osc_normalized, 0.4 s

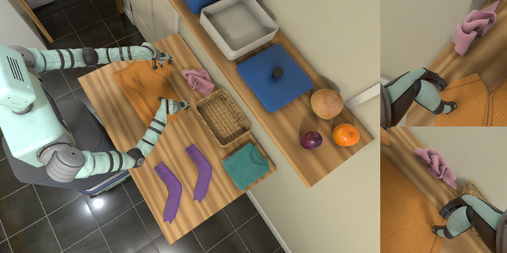R 614 -146 13, 0 0 -100, 100 0 0, 27, tips 13 20 105, 17 59 105, 3 59 105. L 681 153 13, 1 0 -100, -100 0 -1, 37, tips 13 -15 104, 18 -64 105, 3 -64 105. Base. Camera 310 -543 1221, 23 22 -95, 85 -53 8

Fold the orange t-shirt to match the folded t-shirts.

[-0.011, 0.002, 0.001, 0.000, 0.000, 0.000, 1.00, 0.013, 0.157, -0.045, 0.003, -0.090, -0.022, 0.001, -0.052, -0.015, -0.016, 0.001, 0.001, 0.000, 0.000, 0.000, 0.99, 0.012, -0.176, -0.051, 0.000, 0.111, -0.025, 0.000, 0.065, -0.014, 0.000, 0.000, 0.000]
